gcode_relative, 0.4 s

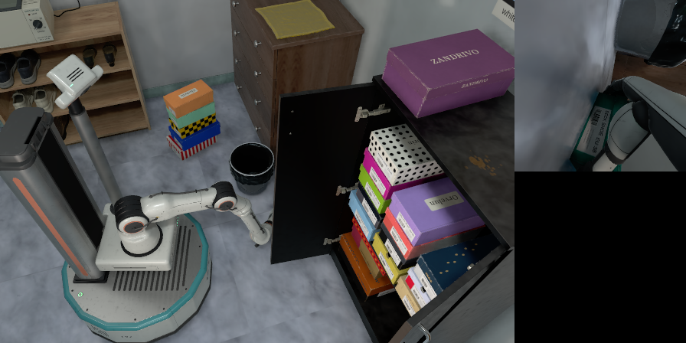R 728 336 27, 85 17 -50, -20 98 0, 136, tips 22 -30 166, 30 161 168, 5 161 169, -18 168 160, -40 154 141. Base. Camera 530 -848 1870, 0 64 -77, 100 0 0

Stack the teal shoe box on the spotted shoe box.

G91 G1 X1.1 Y-0.1 Z-0.1 A-0.3 B-0.4 C0.1 S136.3
M100 (thumb) -1.2 -3.2 -1.1
M100 (index) 0.0 1.0 0.1
M100 (middle) 0.0 -0.4 1.5
M100 (little) 0.2 -2.8 1.0
